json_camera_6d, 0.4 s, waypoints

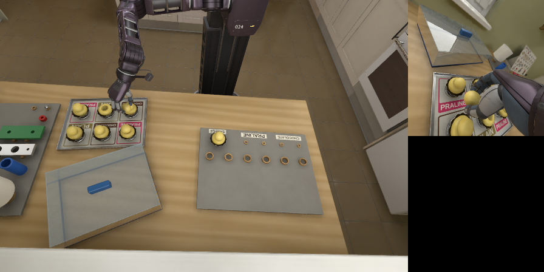R -298 -111 781, -7 48 87, -61 67 -42, 27, tips 13 18 105, 20 58 106, 6 58 106, -9 34 50, -18 34 45. Base. Camera 770, 7 -48 -87
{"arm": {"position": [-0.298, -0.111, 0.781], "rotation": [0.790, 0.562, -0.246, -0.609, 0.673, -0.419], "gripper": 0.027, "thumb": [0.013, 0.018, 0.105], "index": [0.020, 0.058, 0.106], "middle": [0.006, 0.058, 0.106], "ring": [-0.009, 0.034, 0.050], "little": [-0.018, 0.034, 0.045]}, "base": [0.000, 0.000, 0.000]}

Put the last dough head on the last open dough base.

{"arm": {"position": [-0.393, -0.144, 0.798], "rotation": [0.789, 0.564, -0.243, -0.610, 0.671, -0.421], "gripper": 0.013, "thumb": [0.013, 0.023, 0.104], "index": [0.020, 0.057, 0.105], "middle": [0.006, 0.054, 0.105], "ring": [-0.009, 0.035, 0.050], "little": [-0.018, 0.034, 0.045]}, "base": [0.000, 0.000, 0.000]}
